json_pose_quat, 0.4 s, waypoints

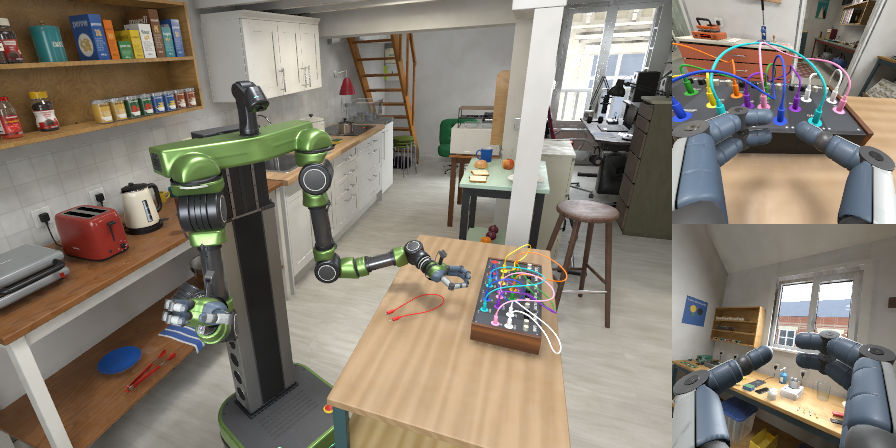R 510 -472 445, 69 -52 50, -68 -70 22, 22, tips 0 -20 130, 12 19 130, -12 19 131. L 575 457 115, 94 29 -19, 30 -95 0, 22, tips 0 20 130, 12 -19 130, -12 -19 130. Base. Camera 1151 -691 877, -68 62 -39, 69 72 -5
{"right": {"position": [0.510, -0.472, 0.445], "rotation": [0.377, 0.491, -0.097, 0.779], "gripper": 0.022, "thumb": [0.000, -0.020, 0.130], "index": [0.012, 0.019, 0.130], "middle": [-0.012, 0.019, 0.131]}, "left": {"position": [0.575, 0.457, 0.115], "rotation": [0.095, -0.761, -0.116, -0.631], "gripper": 0.022, "thumb": [0.000, 0.020, 0.130], "index": [0.012, -0.019, 0.130], "middle": [-0.012, -0.019, 0.130]}, "base": [0.000, 0.000, 0.000]}

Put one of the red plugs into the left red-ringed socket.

{"right": {"rotation": [0.377, 0.491, -0.096, 0.779], "thumb": [0.000, -0.020, 0.129]}, "left": {"position": [0.520, 0.404, 0.102], "rotation": [0.053, -0.827, -0.295, -0.475], "thumb": [0.000, 0.021, 0.130], "index": [0.012, -0.019, 0.131], "middle": [-0.012, -0.020, 0.130]}}
